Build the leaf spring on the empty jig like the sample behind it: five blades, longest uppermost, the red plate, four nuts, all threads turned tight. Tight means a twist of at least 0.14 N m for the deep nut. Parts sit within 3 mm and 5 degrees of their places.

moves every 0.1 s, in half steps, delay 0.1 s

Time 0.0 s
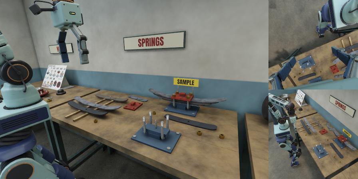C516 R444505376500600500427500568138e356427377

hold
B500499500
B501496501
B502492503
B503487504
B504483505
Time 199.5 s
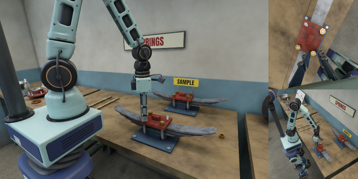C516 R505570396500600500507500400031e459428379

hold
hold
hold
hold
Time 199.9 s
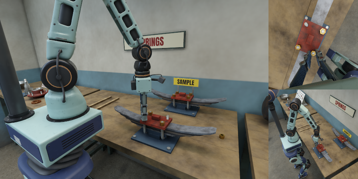C516 R505570396500600500507500400019e459428379

hold
R500500500500508500500
R500500500500546500500
R500500500499588502500
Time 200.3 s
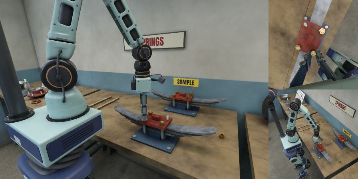C516 R505570396500600500500500400018e459428379

R500500500499608502500
R500500500498612499500
R500500500498610499500
R500500500500610500500
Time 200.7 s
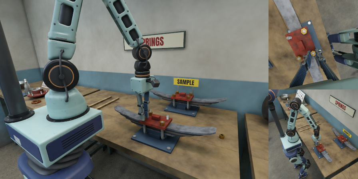C516 R505571396500600500428500431018e458428382

R500500500500608500500
R500500500499610502500e494502522
R500500500499610502500
R500500500497610501500
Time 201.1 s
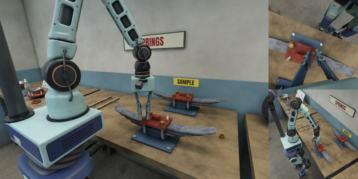C516 R505571396500600500400500507018e457428385

R498500499497610501500
R498500499500610500500
R498500499500612500500
R498500499498612499500
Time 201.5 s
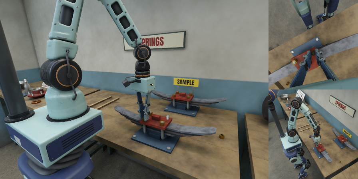C516 R505571396500600500438500579018e456428389

R498500499498610499500
R498500499500608500500
R498500499499610502500
R498500499499608502500
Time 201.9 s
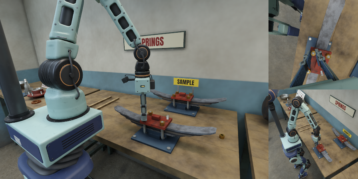C516 R505571396500600500518500598018e455429392

R498500499498608499500e490508536
R498500499498610499500
R500500500497610501500
R500500500499610502500
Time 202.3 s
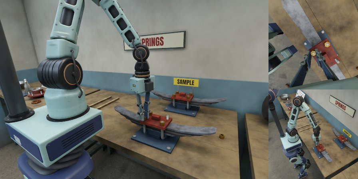C516 R505571396500600500585500553018e453430399

R500500500500610500500
R500500500498608499500
R500500500497608501500
R500500500498608499500
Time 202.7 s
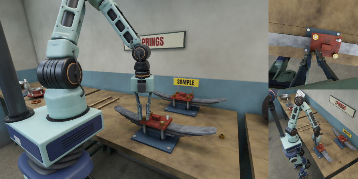C516 R505571396500600501596500472018e450433408

R500500500498608499500
R500500500498610499500e483536562
R500500500498610499500
R500500500498606499500
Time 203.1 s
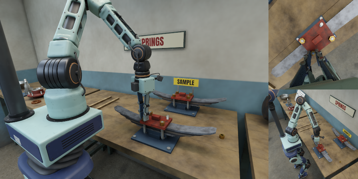C516 R505571396500600501544501410018e447439419

R500500500498584499500
R500500500499560502500
R500500500499532502500
hold
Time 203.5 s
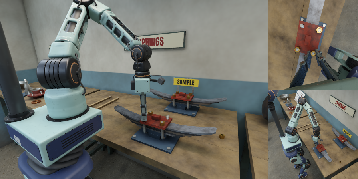C516 R505571397500600500490500400019e444446429

hold
R500500500500502500516
hold
hold
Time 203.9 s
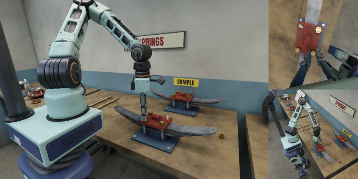C516 R505571397500600500489500401023e444447430

hold
hold
R500498500
R500496500
R500488500
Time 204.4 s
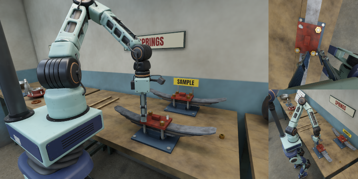C516 R505571397500600500488500401035e444447430

R503476499500498500500
R513460498500486500500
R526450500500470500500
R553456497500446500500
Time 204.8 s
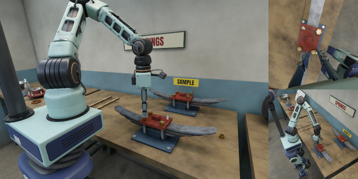C516 R507564396500600500496500400035e442445428

R575470497500422500500
R588486495500410500500
R590498494500406500500
R591508493500406500500
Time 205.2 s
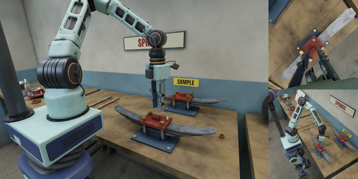C516 R523558395500600500552500414035e451441420

R591514493500406500500e582520477
R589520493503406499500e578526480
R588522495503404499500
R590526494501406498500
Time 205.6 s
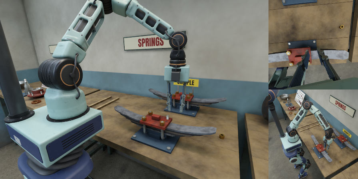C516 R543562394499600500595501469035e470445415

R590528494501406498500
R588532495503406499500
R586534494504406498500
R587538492502406497500
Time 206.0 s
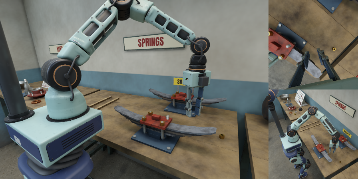C516 R563568393498600500592502540035e487453409

R586540494502408497500
R588546495501406498500
R583550495501410498500
R571550495501422498500
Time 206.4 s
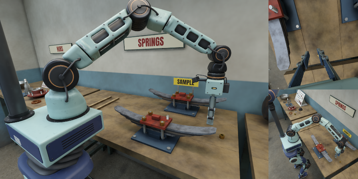C516 R582577391499600499544501590035e503466401

R559548496501434498500
R536538499501458498500
R516530500501480498500
R506516501501492498500
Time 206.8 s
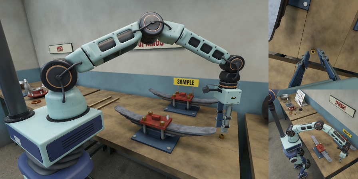C516 R593586390499600500503501600035e513480394

hold
hold
hold
hold
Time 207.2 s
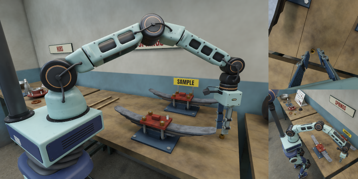C516 R593587390499600500501500600035e514481394

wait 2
R501500498500514500500
R502502497500526500500
R502512497500536500500
R503522495500540500500
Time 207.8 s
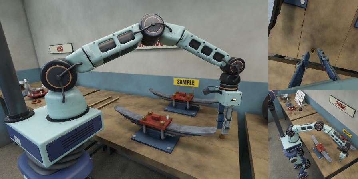C516 R594587390500600500508500600035e514481394

R504530498500528500500
R503534499
R500530500e504520509
R500518500e499510509
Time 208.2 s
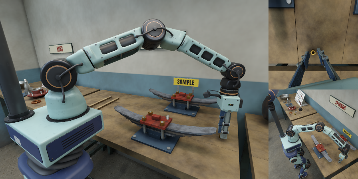C516 R594594389499600500531500595035e515486395

R500508500
hold
hold
R500502500498500499490
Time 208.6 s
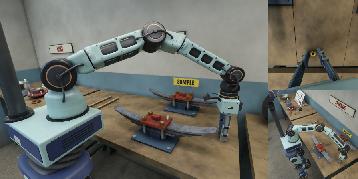C516 R594596389500600500531500595035e516488396

R500502500498500499490
R500502500500500500466
hold
hold
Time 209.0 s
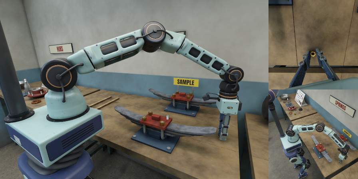C516 R594596389500600500531500595022e516487396

R500500500
hold
hold
R500492500
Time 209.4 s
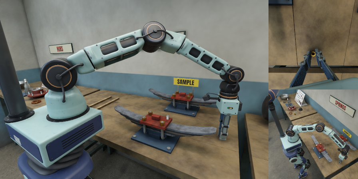C516 R594596389500600500531500595018e516488396

R499480502
R492462502500486500500
R477446503500464500500
R464438506500442500500
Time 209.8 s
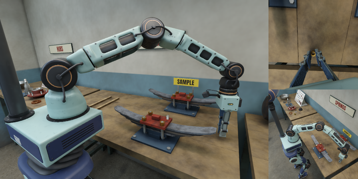C516 R593590389500600500523500597018e514484396

R452440506500422500500
R445450506501410503500
R444458508501406503500
R441464508499404502500
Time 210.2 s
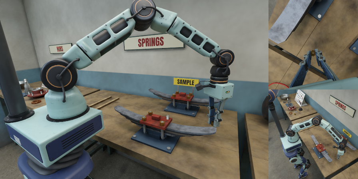C516 R582578391501600500464500593018e507467395

R441470508499406502500
R442472507501404503500
R444474508502404501500
R444476508502406501500
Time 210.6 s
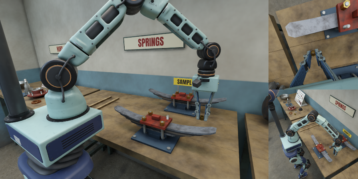C516 R569572392500600500411500546018e498454389

R441478508500406500500
R442478507499406502500
R442480507501404503500
R444482508501408503500
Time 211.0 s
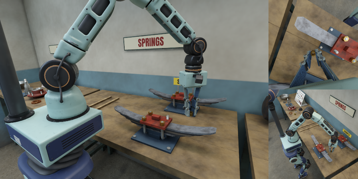C516 R558567394501600500401501484018e489444383

R444484508502408501500
R444484508502406501500
R442484507502404501500
R445486506500410500500
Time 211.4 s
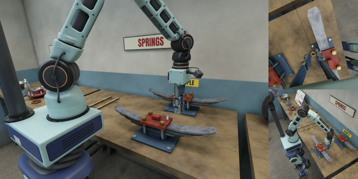C516 R544563396500600500443500418018e481437377

R446490507500412500500
R455494505501428503500
R469496504501450503500
R485498502500472500500
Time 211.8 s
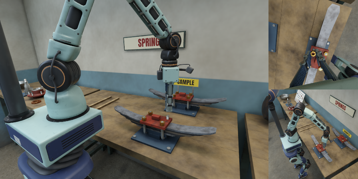C516 R533561397500600500499500400018e473433373

R494500501500488500500
hold
hold
hold
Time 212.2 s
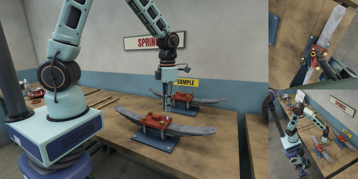C516 R532561397500600500508500400018e472432372

hold
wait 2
R506508499
R508516498
R506524499e515508509
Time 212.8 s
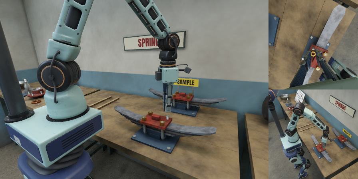C516 R533562397500600500508500400018e473432372

R503526499
R500524500
R500522500
R498518499
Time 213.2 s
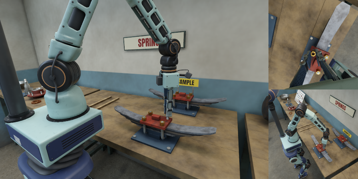C516 R533568397500600500508500400018e477434374

R500514500
R500508500
hold
hold
R500504500500546500500
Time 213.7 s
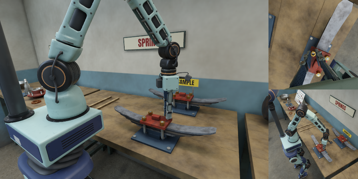C516 R533570397500600500508500400018e478435374

R500504500500592500500
R500504500500610500500
R500504500500612500500
R500504500497612501500
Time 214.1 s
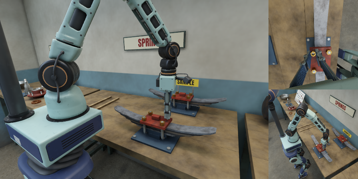C516 R533570397500600501456501410018e477435378

R500504500497612501500
R501504498499612502500
R501504498499610502500
R501504498497610501500
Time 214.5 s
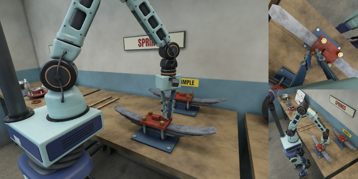C516 R533570397500600501403500474018e476435383

R501504498497614501500
R501504498499612502500
R501504498499612502500
R501504498497614501500
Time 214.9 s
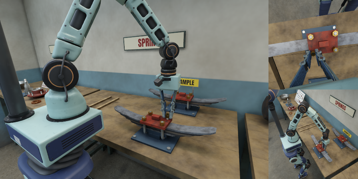C516 R533570397500600501415500553018e474435389

R501504498497612501500
R501504498499610502500
R501504498500610500500
R501504498497612501500e491512541
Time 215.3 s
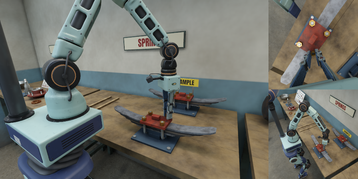C516 R533570397500600501484500599018e473437395

R501504498497614501500
R501504498498612499500
R501502498498610499500
R501502498497612501500
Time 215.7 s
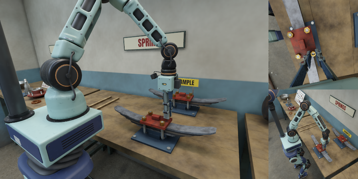C516 R533570397500600500562499578018e471439403

R501502498497612501500
R501502498497614501500
R501502498498612499500
R501502498498610499500e492528551
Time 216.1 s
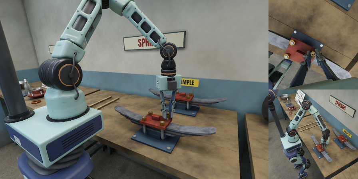C516 R533570397500600500600500506018e469442411

R501502498499612502500
R501502498497612501500
R502502497497612501500
R502502497498612499500
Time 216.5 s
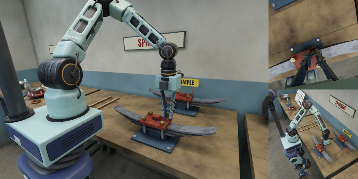C516 R533570397500600501571500430018e467447421

R502502497498604499500
R504502498499566502500
R504502498498522499500
hold
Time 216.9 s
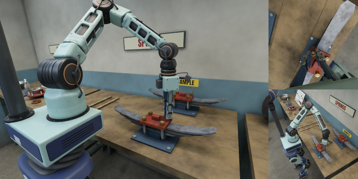C516 R533571397500600501510501401018e466453428

hold
R502502497500500500512
hold
hold
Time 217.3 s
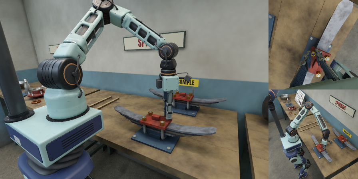C516 R533571397500600501508501400019e466453428

hold
R499500502500492500500
R500500500500454500500
R500498500500414500500
